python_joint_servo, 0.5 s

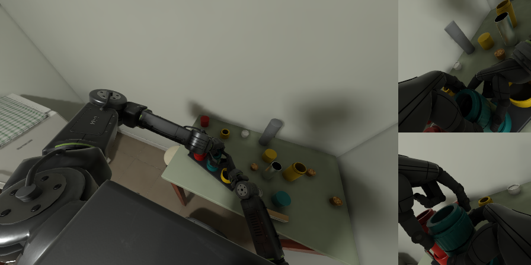R joints -4 8 -32 98 46 -22 34, 432 79 90, 6 94 -35, 100 -7 0, 51, tips 13 6 105, 20 69 105, 5 70 105, -9 36 47, -18 35 43. L joints 75 45 -108 124 28 -58 74, 430 80 134, -1 0 -100, -89 45 1, 59, tips 13 -4 105, 20 -76 106, 5 -76 105, -8 -34 55, -18 -33 49. Torso joints 874. Base. Head 23 52. Camera 122 30 677, 57 24 -78, 39 -92 0
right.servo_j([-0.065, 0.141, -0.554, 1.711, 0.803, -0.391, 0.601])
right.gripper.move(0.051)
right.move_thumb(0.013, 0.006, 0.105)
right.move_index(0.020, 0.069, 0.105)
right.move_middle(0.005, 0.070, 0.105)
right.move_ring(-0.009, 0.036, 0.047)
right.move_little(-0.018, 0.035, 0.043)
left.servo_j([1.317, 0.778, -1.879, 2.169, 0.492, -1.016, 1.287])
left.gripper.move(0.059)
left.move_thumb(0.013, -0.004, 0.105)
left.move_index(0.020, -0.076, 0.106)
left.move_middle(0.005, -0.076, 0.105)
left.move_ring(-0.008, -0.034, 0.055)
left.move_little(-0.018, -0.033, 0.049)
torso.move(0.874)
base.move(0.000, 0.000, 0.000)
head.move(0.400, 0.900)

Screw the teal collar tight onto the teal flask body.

right.servo_j([-0.065, 0.141, -0.555, 1.712, 0.804, -0.390, 0.600])
right.gripper.move(0.036)
right.move_thumb(0.014, 0.038, 0.098)
right.move_index(0.019, 0.053, 0.103)
right.move_middle(0.006, 0.055, 0.101)
left.servo_j([1.289, 0.755, -1.854, 2.183, 0.454, -1.128, 1.397])
left.gripper.move(0.063)
left.move_thumb(0.012, -0.002, 0.104)
left.move_little(-0.018, -0.033, 0.050)
